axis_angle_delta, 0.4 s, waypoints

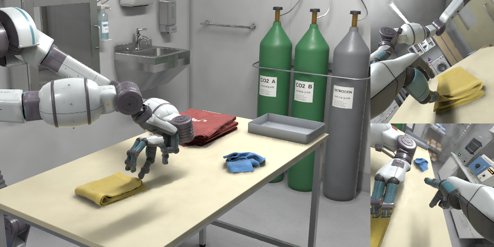R 883 122 155, 0 0 -100, 47 89 0, 0, tips 81 107 104, 24 71 157, 8 54 93. L 745 154 75, -2 -64 -77, 3 76 -64, 48, tips 21 -24 154, 30 -92 155, 6 -92 154. Base. Camera 1885 -1125 764, -56 77 -29, 81 59 0

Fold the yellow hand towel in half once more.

right position: 0.0 0.1 0.0; rotation: -0.04 0.02 1.00 0.6; thumb: -4.7 -5.5 -0.7; index: 0.0 0.2 0.0; middle: 0.0 0.0 0.0
left position: 0.6 -0.1 -1.0; rotation: 0.89 -0.03 0.46 0.2; gripper: 4.8; thumb: 0.0 0.0 0.0; index: 0.0 -0.1 0.0; middle: 0.0 0.0 0.0
base: 0.0 0.0 0.0
